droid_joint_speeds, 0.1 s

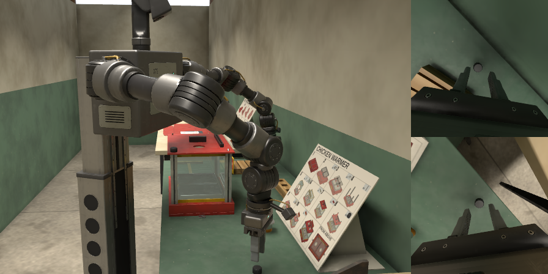R joints 88 29 -124 89 -55 -1 -25, 530 -270 60, 0 0 -100, -10 -100 0, 41. L joints 82 76 -123 67 -40 8 -37, 409 731 63, 17 9 -98, 81 -58 9, 41. Torso joints 765. Base. Camera 707 -1206 566, -32 93 -20, 94 33 0

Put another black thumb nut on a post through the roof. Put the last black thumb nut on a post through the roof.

[-0.16, -0.07, -0.02, -0.17, 0.09, -0.03, -0.07, 0.62, -0.26, -0.14, 0.01, -0.13, 0.23, 0.06, 0.10, 0.62, -0.001, 0.000, 0.000, 0.00]
